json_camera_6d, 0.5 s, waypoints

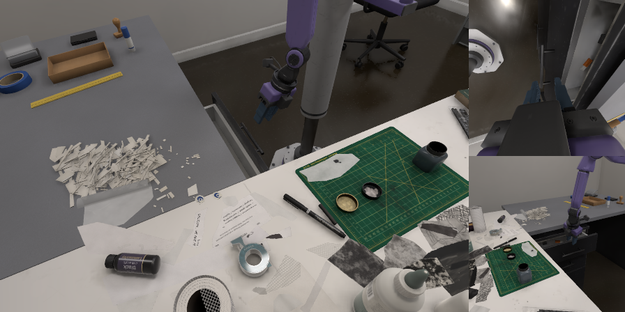R 89 -121 814, -31 58 75, -77 31 -56, 32. Camera 691, -8 -65 -75
{"arm": {"position": [0.089, -0.121, 0.814], "rotation": [0.552, 0.756, -0.352, -0.773, 0.306, -0.555], "gripper": 0.032}}

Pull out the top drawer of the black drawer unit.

{"arm": {"position": [0.072, -0.083, 0.891], "rotation": [0.321, 0.835, -0.447, -0.886, 0.099, -0.453], "gripper": 0.032}}
